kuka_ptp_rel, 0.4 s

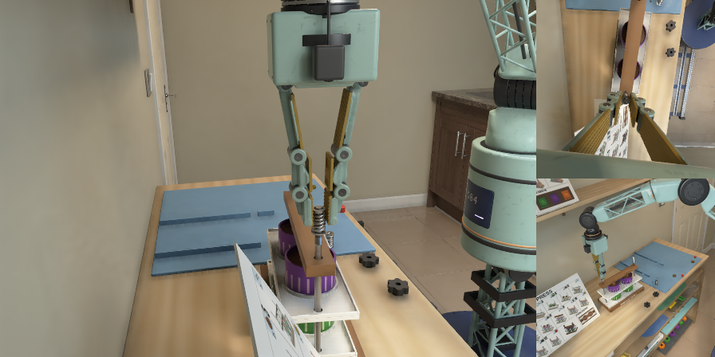R joints -37 48 61 0 71 133, 803 585 265, -1 -1 -100, -99 10 0, 18. Torso joints 155. Camera 957 1107 486, -16 -93 -32, -98 17 -3

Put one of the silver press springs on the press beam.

PTP_REL {A1 0.06, A2 0.93, A3 2.06, A4 0.18, A5 -3.06, A6 -0.12}
GRIP(10.3)
